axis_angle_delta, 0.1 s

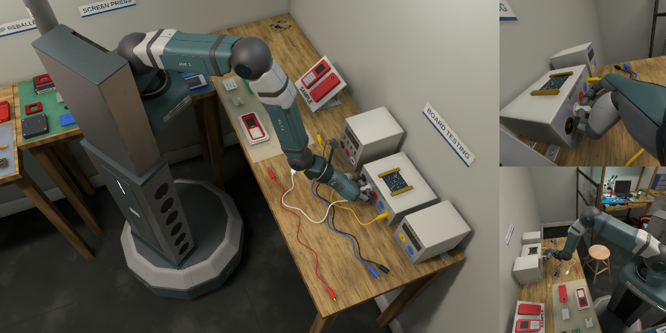R 265 -658 838, 71 -47 -53, -57 -82 -3, 2, tips 17 34 106, 19 58 109, 7 45 63. Base. Camera -453 -775 1908, 44 35 -83, 60 -80 -2

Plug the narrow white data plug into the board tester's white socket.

position: 0.2 -0.2 0.0; rotation: -0.46 0.22 0.86 0.2; gripper: 0.0; thumb: 0.4 2.4 -1.6; index: 0.5 -2.4 -1.9; middle: 0.0 0.0 0.0
base: 0.0 0.0 0.0
